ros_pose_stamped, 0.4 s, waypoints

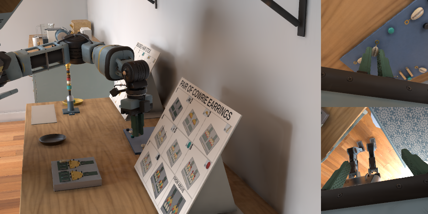R 290 -198 252, 0 0 -100, 0 -100 0, 110. L 529 378 44, 1 0 -100, 40 92 0, 14. Base. Camera 982 -1059 530, -24 94 -26, 97 25 -2
right_pose: {position: {x: 0.2896, y: -0.1981, z: 0.2519}, orientation: {x: 1.000, y: 0.000, z: 0.000, w: 0.000}}
right_gripper: {position: 0.1100}
left_pose: {position: {x: 0.5292, y: 0.3780, z: 0.0444}, orientation: {x: 0.205, y: 0.979, z: 0.000, w: 0.004}}
left_gripper: {position: 0.0138}
base: {forward: 0.0000, left: 0.0000, turn_left: 0.000}

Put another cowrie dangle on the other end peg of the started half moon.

right_pose: {position: {x: 0.2899, y: -0.1985, z: 0.2521}, orientation: {x: 1.000, y: 0.000, z: 0.000, w: 0.000}}
left_pose: {position: {x: 0.4986, y: 0.3093, z: 0.0679}, orientation: {x: 0.447, y: 0.895, z: -0.006, w: 0.009}}
left_gripper: {position: 0.0099}
